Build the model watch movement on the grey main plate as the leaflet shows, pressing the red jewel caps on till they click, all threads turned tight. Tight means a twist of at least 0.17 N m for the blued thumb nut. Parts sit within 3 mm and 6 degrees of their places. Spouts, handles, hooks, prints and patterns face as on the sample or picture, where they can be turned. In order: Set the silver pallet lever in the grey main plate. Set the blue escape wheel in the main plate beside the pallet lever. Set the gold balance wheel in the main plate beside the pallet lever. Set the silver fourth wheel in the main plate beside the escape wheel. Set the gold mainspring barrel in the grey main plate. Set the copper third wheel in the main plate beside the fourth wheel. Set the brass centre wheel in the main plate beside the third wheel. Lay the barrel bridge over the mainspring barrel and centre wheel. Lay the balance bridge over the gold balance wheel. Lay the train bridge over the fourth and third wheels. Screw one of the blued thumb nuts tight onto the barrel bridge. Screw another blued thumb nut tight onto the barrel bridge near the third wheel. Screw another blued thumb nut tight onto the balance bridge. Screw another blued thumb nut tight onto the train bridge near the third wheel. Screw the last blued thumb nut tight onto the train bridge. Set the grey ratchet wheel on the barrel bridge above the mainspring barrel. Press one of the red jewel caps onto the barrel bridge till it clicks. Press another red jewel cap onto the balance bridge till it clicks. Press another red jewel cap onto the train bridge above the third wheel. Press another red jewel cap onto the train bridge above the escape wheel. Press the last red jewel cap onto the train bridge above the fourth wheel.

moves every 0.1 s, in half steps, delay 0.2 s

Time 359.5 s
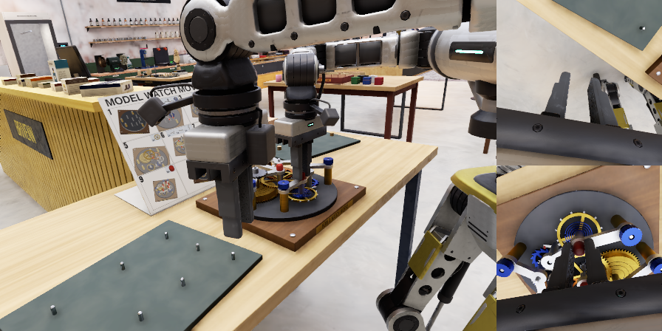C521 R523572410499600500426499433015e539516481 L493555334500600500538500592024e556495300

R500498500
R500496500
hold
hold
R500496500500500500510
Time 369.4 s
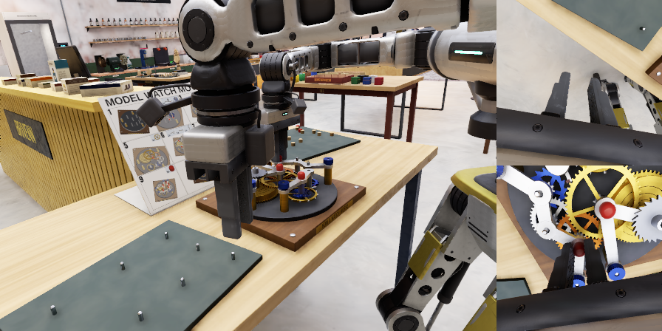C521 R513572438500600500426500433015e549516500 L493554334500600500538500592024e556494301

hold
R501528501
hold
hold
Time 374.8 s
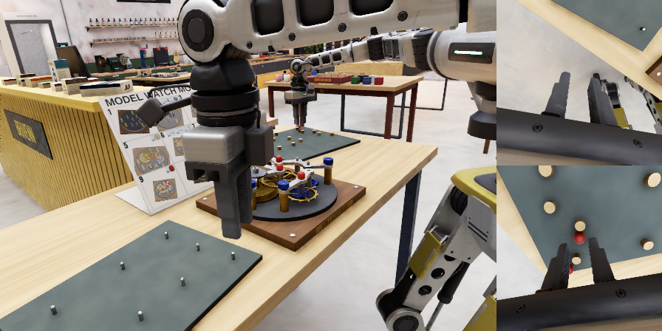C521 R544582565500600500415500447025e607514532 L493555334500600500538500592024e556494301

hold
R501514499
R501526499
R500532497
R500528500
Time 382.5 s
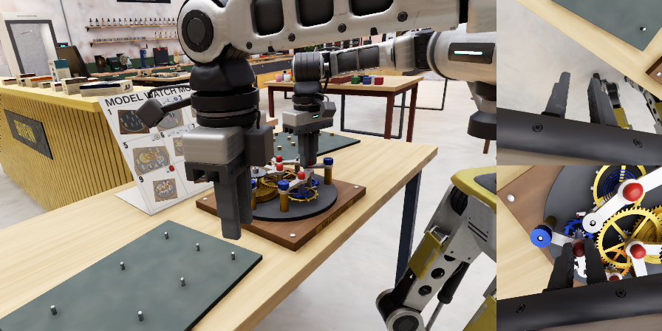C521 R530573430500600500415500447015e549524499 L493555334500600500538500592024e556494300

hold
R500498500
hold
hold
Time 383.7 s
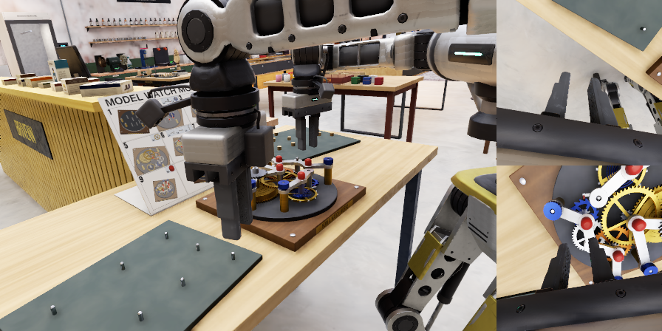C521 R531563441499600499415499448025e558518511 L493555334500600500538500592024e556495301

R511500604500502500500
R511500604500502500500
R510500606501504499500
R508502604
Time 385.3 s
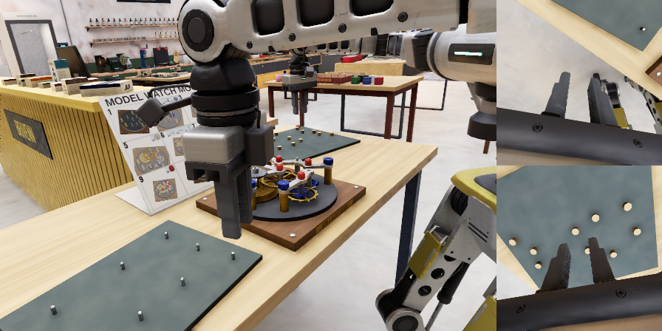C521 R540563532500600499410500456025e612512532 L493555334500600500538500592024e557495300

R509500603503504500500
R508500604
R508502604500502500500
R508514602500504500500
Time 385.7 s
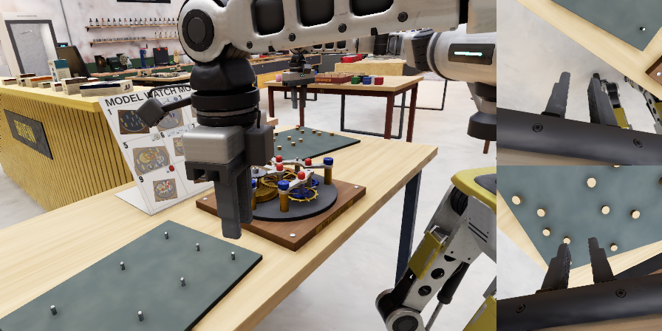C521 R542563558500600500409500458025e609513532 L493555334500600500538500592024e557495301

R506530595503504500500
R503558572503504500500e455512495
R503578547e462514494
R501574523e476512496
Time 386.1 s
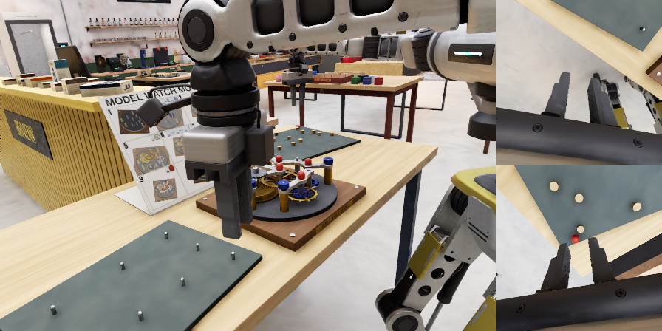C521 R544568576500600499408500461025e599515531 L493555334500600500538500592024e556494301

R499556507501502501500
R499528501
hold
R499500499
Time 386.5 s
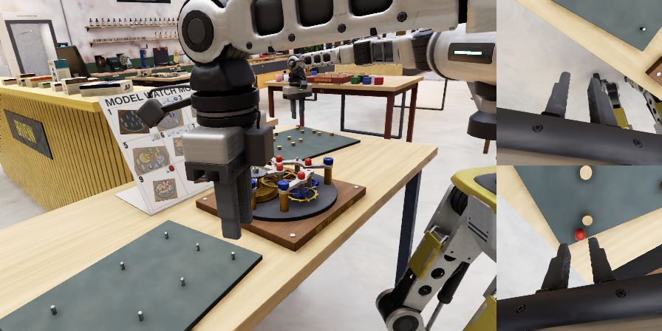C521 R544582581500600500407500462025e595518530 L493555334500600500538500592024e556494300

hold
R499502499
R499514499
R497526497
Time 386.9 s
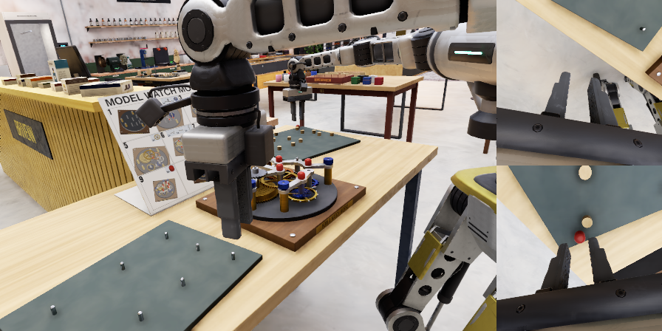C521 R544582581499600500407500462025e595518530 L493555334500600500538500592024e556494300

R499530499
R500528500
R503522500
R500514500
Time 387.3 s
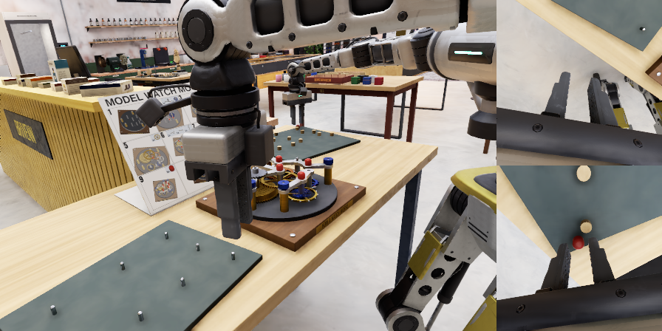C521 R544588580500600500407500462025e594519530 L493555334500600500538500592024e556494301

R499506499
hold
hold
R501500501500500500475
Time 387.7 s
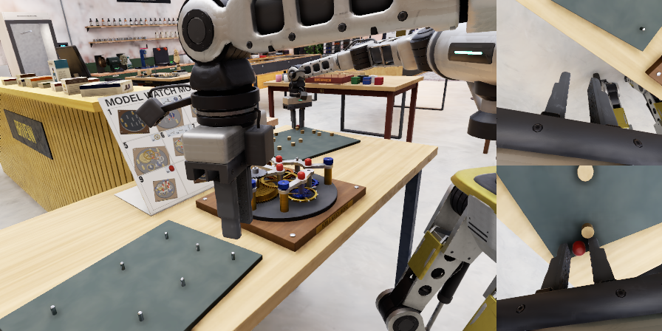C521 R544590580499600500407500462025e593520530 L493555334500600500538500592024e556494301

hold
R500500500
hold
hold
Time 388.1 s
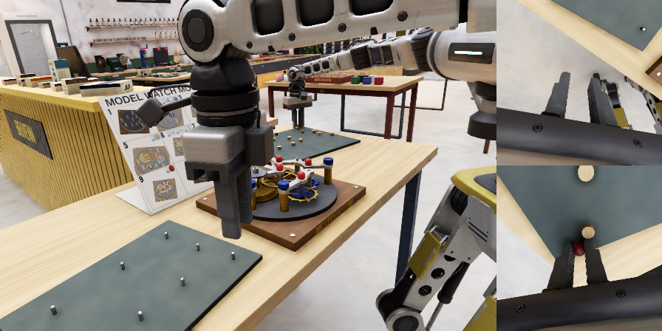C521 R544590580500600500407500462015e594520530 L493555334500600500538500592024e556494301

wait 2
R500476500
R499448499
R498420493
R498406482
R496412458
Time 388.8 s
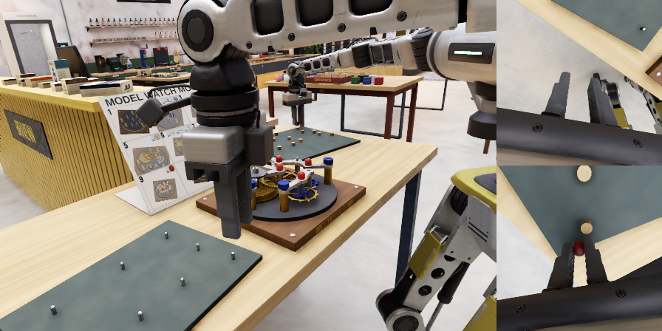C521 R544583580499600500407500462015e596517531 L493555334500600500538500592024e556494301

R493428432499500499500
R488454411
R485478397
R485496391
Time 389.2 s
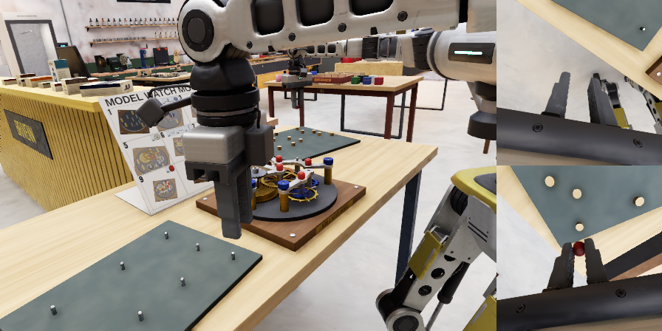C521 R542565569500600500407500462015e605513532 L493555334500600500538500592024e556494301

R486500390
R486502390
R486502390
R485504391
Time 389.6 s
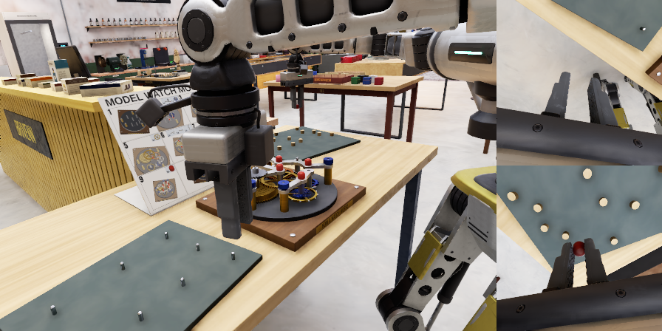C521 R539563546500600501407500462015e610512532 L493555334500600500538500592024e556494301

R483502390
R485500391
R485500391
R486502393
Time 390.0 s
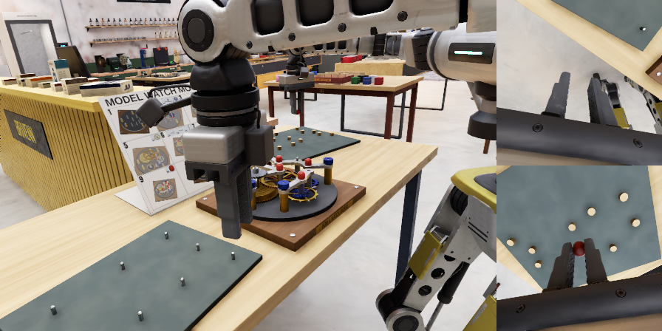C521 R536563523500600500407500462015e607513532 L493555334500600500538500592024e556494301

R486502393
R486500393e439506492
R485500391e432504487
R485500391e427508480
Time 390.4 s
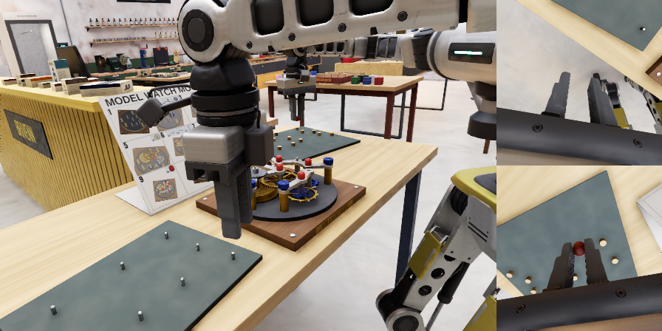C521 R532564496500600500407500462015e596515530 L493554334500600500538500592024e556494301

R486500393e419508472
R485500394
R485500394
R486500393
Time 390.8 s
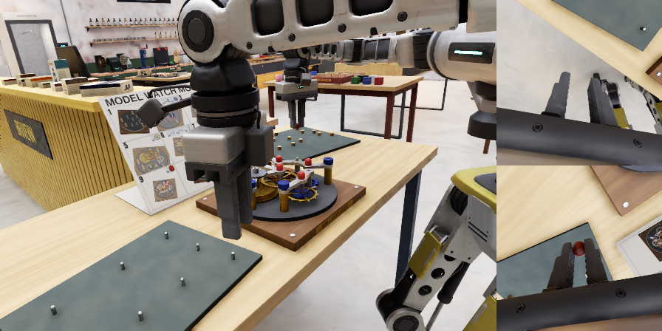C521 R529564476500600500407500462015e578517525 L493555334500600500538500592024e557495301

R486500393
R485502394
R485508400
R488520425
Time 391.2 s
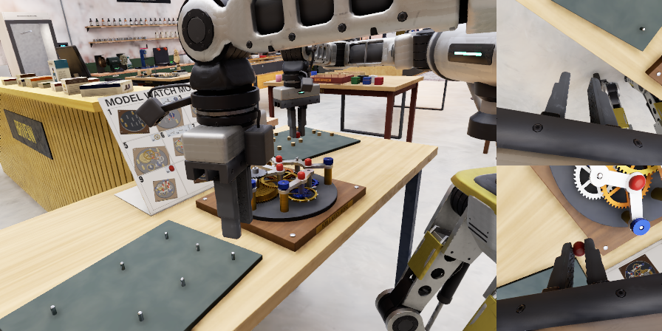C521 R526564453500600500407500462015e560518512 L493555334500600500538500592024e556495301

R495528456
R498520482
hold
hold
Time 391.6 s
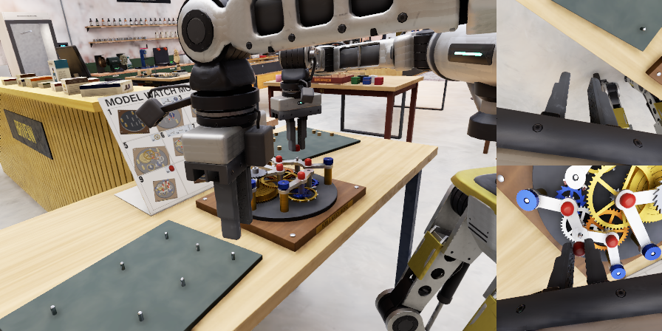C521 R524568438500600500407500462015e553521504 L493555334500600500538500592024e556495301

hold
R500508500
R501514499
R501516499
R500514500
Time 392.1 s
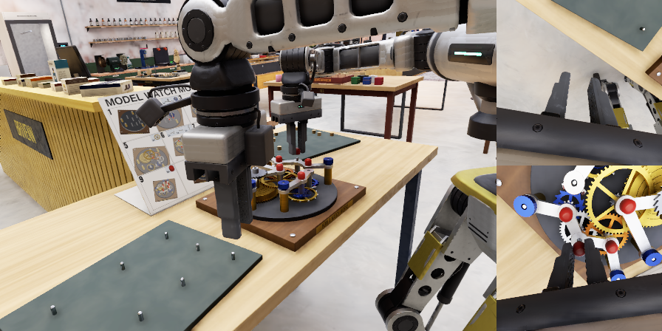C521 R524569438500600500407500462015e553522504 L493555334500600500538500592024e557495301

R500510500
hold
R500500500
hold
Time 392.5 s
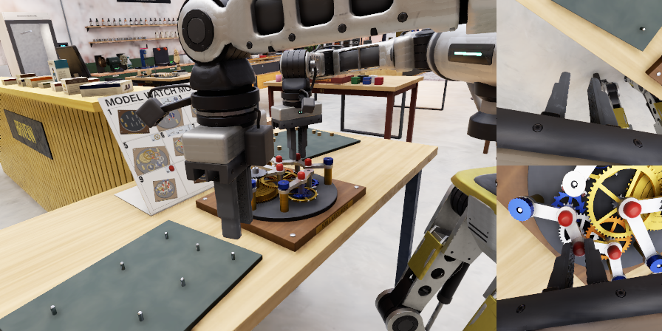C521 R524572438500600500407500462015e553523504 L493555334500600500538500592024e557495301

R500500500
R500504500
R500510500
R500514500
R500518500
R500524500
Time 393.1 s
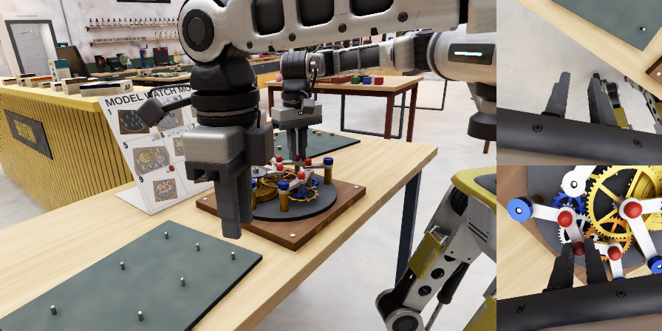C521 R524572438499600500407499462015e553523504 L493554334500600500538500592024e556495301

R500528500
hold
hold
hold
